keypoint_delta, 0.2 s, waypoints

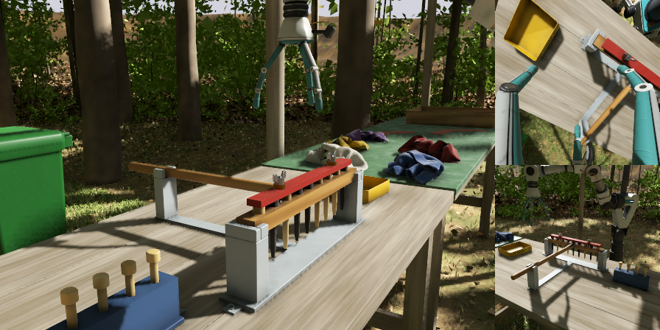R 118 84 1088, 0 100 -1, -54 0 -84, 175, tips 0 -96 200, 83 48 200, -83 48 200. Base. Camera 369, 0 21 98, 100 1 0

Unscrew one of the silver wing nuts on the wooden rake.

R505505485486500478514500522t500518500i485492500m515492500 B500500500
